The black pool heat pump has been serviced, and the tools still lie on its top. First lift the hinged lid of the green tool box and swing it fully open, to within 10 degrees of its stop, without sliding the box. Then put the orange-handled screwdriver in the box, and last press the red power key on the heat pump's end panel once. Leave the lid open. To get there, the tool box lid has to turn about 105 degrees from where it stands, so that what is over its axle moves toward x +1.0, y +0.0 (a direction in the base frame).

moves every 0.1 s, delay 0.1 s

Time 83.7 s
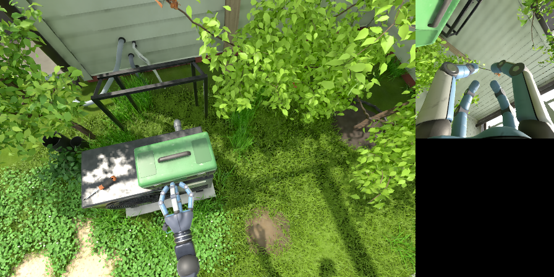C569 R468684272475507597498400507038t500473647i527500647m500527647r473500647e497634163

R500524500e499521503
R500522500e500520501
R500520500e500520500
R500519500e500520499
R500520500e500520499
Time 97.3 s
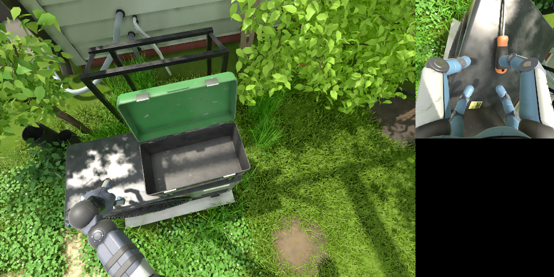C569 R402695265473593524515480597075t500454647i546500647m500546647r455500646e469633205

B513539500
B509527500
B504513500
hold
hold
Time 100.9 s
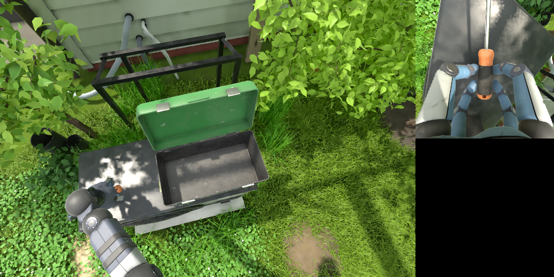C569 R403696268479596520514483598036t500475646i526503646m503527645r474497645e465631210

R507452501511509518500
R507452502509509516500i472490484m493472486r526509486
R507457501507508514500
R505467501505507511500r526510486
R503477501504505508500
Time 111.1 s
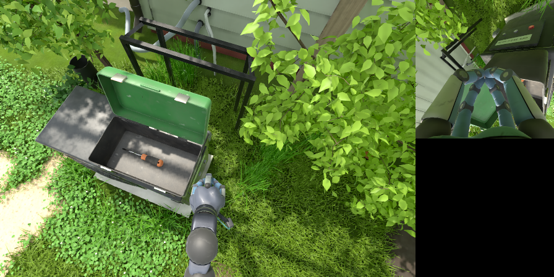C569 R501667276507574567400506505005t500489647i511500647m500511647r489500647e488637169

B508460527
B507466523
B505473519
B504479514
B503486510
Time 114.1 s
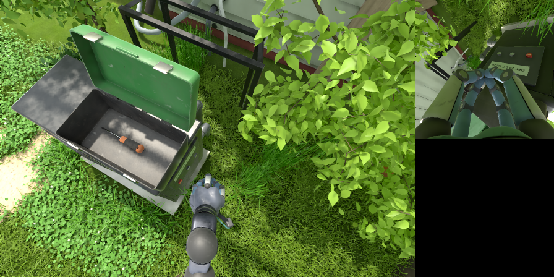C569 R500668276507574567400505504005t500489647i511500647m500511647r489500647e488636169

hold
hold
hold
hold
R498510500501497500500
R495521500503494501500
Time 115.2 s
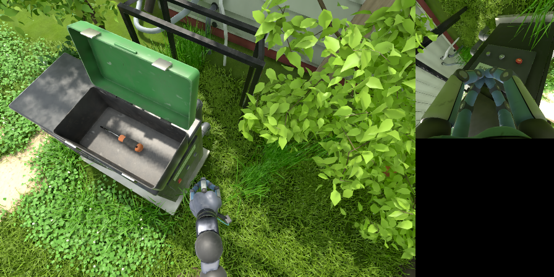C569 R495686275491569572401501486005t500489647i511500647m500511647r489500647e482636169

R485551500507484505500
R486543501506486504500
R487535502504489502500
R486528503502491501500
R485522505500492501500
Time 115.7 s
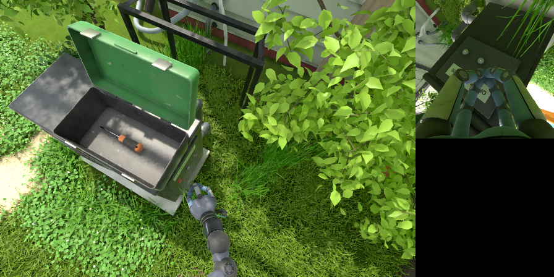C569 R486710276466558574408497460005t500489647i511500647m500511647r489500647e487638182

R485518507500493500500
R486517508500493500500
R486516507499494500500
R489512507499495500500
R493507504
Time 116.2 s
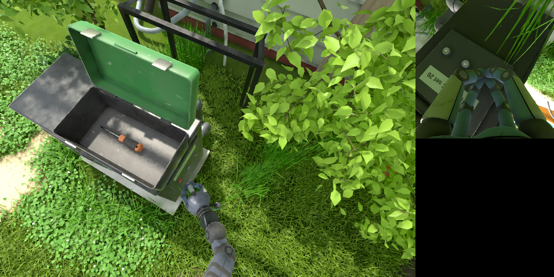C569 R478719279456557569414497449005t500489647i511500647m500511647r489500647e496638195

hold
hold
hold
hold
R498500501
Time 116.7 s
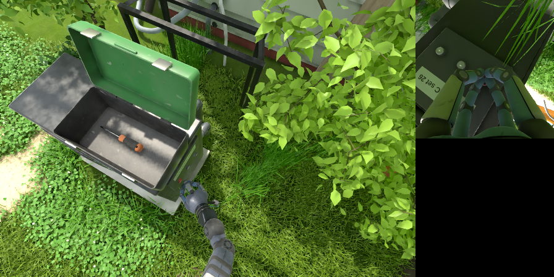C569 R476721280455557568416497447005t500489647i511500647m500511647r489500647e497637198

R496500502
R494500503
R495500503
R495500503
R495500503
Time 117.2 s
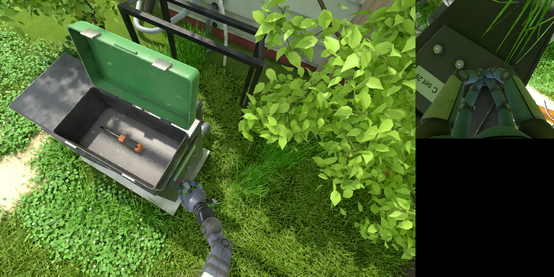C569 R474721282455558568416497447005t500489647i511500647m500511647r489500647e497637198

R495500503
R495500503
R494500503
R492500504m499500500r500501500
R491500505t500501499
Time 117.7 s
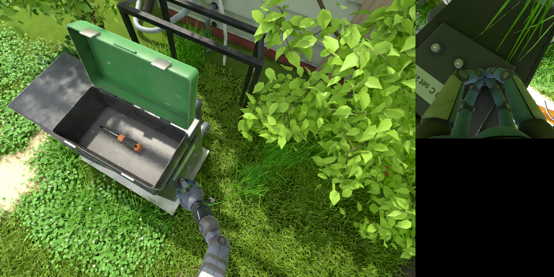C569 R472721283455558568415497447004t500489647i511500647m501509646r491499646e496637199

R490499506t500501499r499502500
R498499501m498502501
Rm497503501r497503501
hold
Rm497503501r497503501
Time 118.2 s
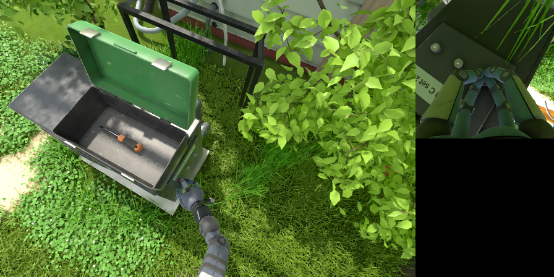C569 R472721283455558568415497447004t500489647i511499647m501509646r491499646e496637199

Rr497503502
Rm496503502r497503502
R500500499r497504502
R508500495500501500500
R520496489500505500500t500497499i503501499m497507501r493503501
R533492481500511500500t500493500i507500500m500507500r493500500
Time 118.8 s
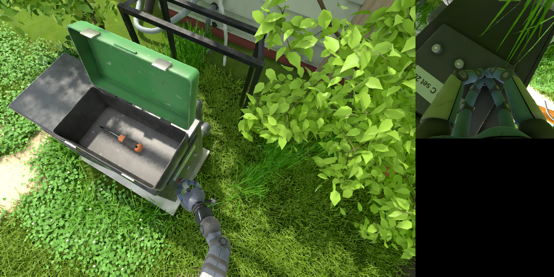C569 R474721282455558568415497447006t500489647i511500647m499512647r488501647e496638198

R539485476500516500500t500490500i510500500m502508499r492498499
R539478476500518500500t500489500i512500500m502510499r491498499
R537472479500519500500t500489500i512500500m502511499r489498499
R535468481501519500500t500489500i512500500m501512500r488499500
R530467483501519500500t500489500i512500500m500512500r487500500
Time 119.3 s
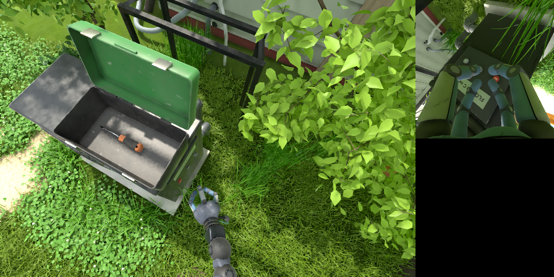C569 R493712271475558578404497472030t500477646i522500646m500523646r478500646e484638180

R525469485500519500500t500488500i513500500m500512500r488500500
R519475490500518500500t500488500i513500500m500512500r488500500
R511484494501514500500t500488500i513500500m500512500r488500500
R506492497501508500500t500489500i512500500m500513500r487500500
Rt500489500i512500500m500513500r487500500
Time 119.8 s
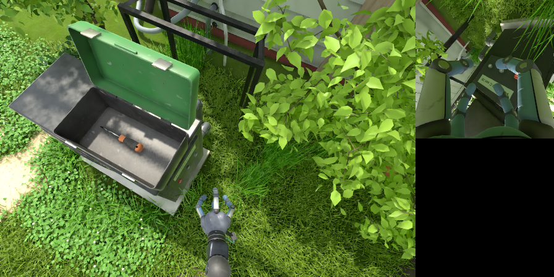C569 R506698264501558582400497503065t500459647i540500646m500540646r460500646e468634171

R501499501t500489500i512500500m500512500r488500500
R499500500500501500500t500488500i512500500m500512500r488500500
R499500499t500488500i512500500m500512500r488500500
Rt500488500i512500500m500512500r488500500
Rt500489500i512500500m500512500r488500500
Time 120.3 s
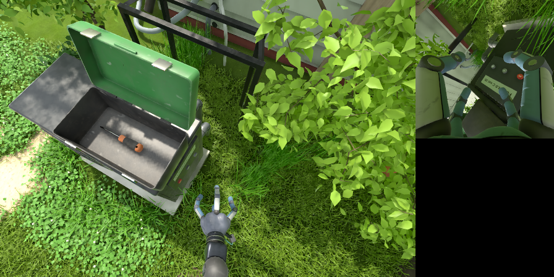C569 R506697264503558582400496507100t500441647i557500647m500557647r443500647e468634169

Rt500489500i512500500m500512500r488500500
Rt500489500i512500500m500512500r488500500
Rt500489500i512500500m500512500r488500500
Rt500490500i512500500m500512500r488500500
Rt500492501i511500500m500510500r490500500
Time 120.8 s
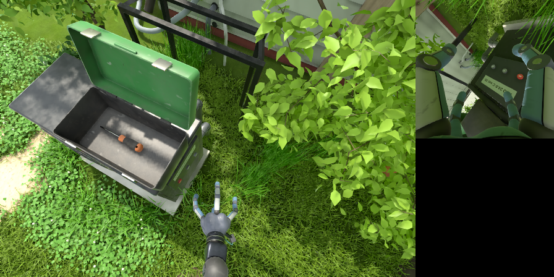C569 R507697264504558582400497507136t500424647i575500647m500576647r424500647e468634169

Rt500494500
Rm500503500r497500500
Rt500498499
hold
hold
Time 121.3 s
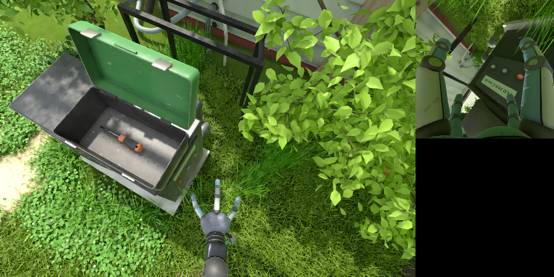C569 R507697264504557582400497507150t500415647i587500647m500586647r414500647e468634169

hold
hold
hold
hold
hold
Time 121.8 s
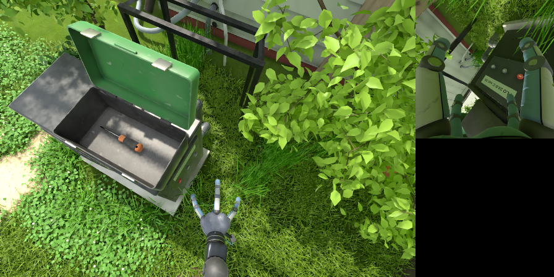C569 R507697264504557582400497507150t500414646i586500647m500586647r414500647e468634169

hold
hold
hold
hold
hold
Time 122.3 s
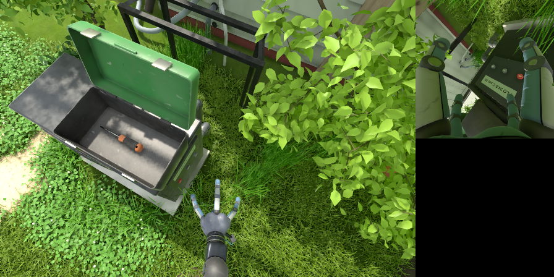C569 R507697264504557582400497507150t500414646i586500647m500586647r414500647e468634169

done
